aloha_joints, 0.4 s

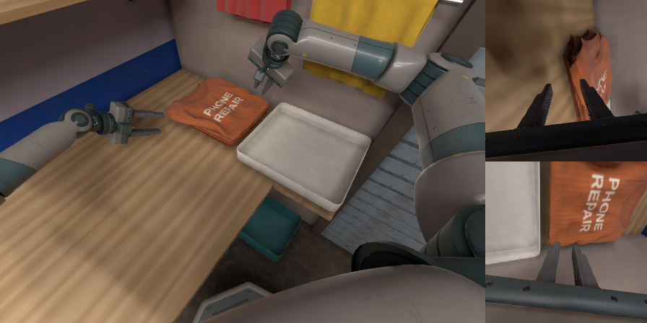R joints 79 50 -73 107 -122 84 -66, 718 -309 981, 51 -6 -86, 75 52 41, 24. L joints 64 32 -74 73 105 -36 -135, 800 63 862, 38 -75 -54, 25 -48 84, 56. Torso joints 687. Base. Head -20 52. Camera 127 -26 1405, 57 -21 -79, -34 -94 0
[1.125, 0.561, -1.298, 1.269, 1.841, -0.625, -2.352, 0.43, 1.371, 0.875, -1.281, 1.866, -2.134, 1.471, -1.156, 0.19, 0.687, 0.000, 0.000, 0.000, -0.349, 0.908]

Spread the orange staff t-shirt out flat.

[1.134, 0.470, -1.290, 1.165, 1.836, -0.636, -2.371, 0.43, 1.371, 0.875, -1.282, 1.866, -2.134, 1.471, -1.156, 0.19, 0.687, 0.000, 0.000, 0.000, -0.350, 0.908]
